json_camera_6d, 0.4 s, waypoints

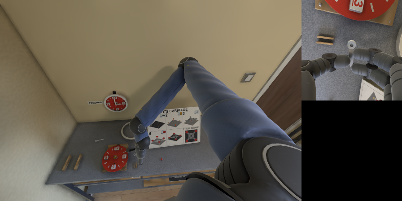R -85 376 775, -17 62 77, -17 -78 60, 2, tips 0 -14 159, 15 11 160, -15 11 160. Base. Camera 838, 0 -77 -63
{"arm": {"position": [-0.085, 0.376, 0.775], "rotation": [-0.970, 0.028, -0.240, -0.169, -0.785, 0.596], "gripper": 0.002, "thumb": [0.000, -0.014, 0.159], "index": [0.015, 0.011, 0.160], "middle": [-0.015, 0.011, 0.160]}, "base": [0.000, 0.000, 0.000]}

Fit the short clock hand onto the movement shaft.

{"arm": {"position": [-0.188, 0.371, 0.751], "rotation": [-0.984, -0.047, -0.170, -0.081, -0.739, 0.669], "gripper": 0.000, "thumb": [0.000, -0.011, 0.157], "index": [0.015, 0.009, 0.159], "middle": [-0.015, 0.009, 0.159]}, "base": [0.000, 0.000, -0.001]}
